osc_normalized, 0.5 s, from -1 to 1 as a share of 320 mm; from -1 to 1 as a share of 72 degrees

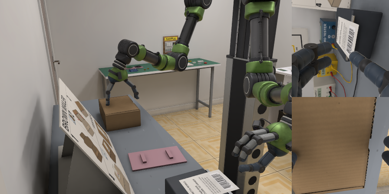R 605 -7 1027, -10 10 -99, -100 0 10, 123, tips 0 -72 145, 12 68 146, -12 68 147. L 471 620 1046, 95 -1 -31, -31 0 -95, 24, tips 0 21 145, 12 -20 146, -12 -20 147. Base. Camera 842 988 1376, -32 -89 -32, -94 35 -4

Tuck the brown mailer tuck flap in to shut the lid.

[0.001, -0.001, 0.042, 0.000, 0.000, 0.000, -0.76, 0.000, 0.010, -0.002, 0.000, -0.015, 0.001, 0.000, -0.011, 0.000, 0.007, -0.001, -0.029, -0.003, -0.054, 0.000, 0.61, 0.000, 0.000, 0.000, 0.000, 0.000, 0.000, 0.000, 0.000, 0.000, 0.000, 0.000, 0.000]
